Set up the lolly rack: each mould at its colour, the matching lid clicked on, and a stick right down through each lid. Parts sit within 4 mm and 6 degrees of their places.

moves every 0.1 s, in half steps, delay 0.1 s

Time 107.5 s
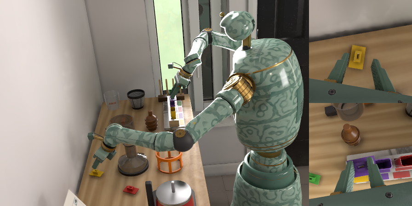C527 R504714689444583496493500600025e561660756 L413739587449583522540500592044e510694552

R516544552501508498500
R507530526
hold
R502500501
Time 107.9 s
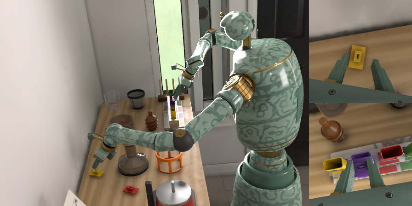C527 R507721699445583499498500600025e569664764 L413740587449583522539500592044e510694552

hold
hold
hold
R484508498499500502500
R468516498
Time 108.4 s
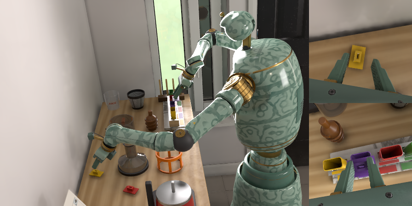C527 R506721699444583499498500600025e569664764 L413739587448583522539500592044e510694552

R474516501
R489514500
R498512499
R500510500
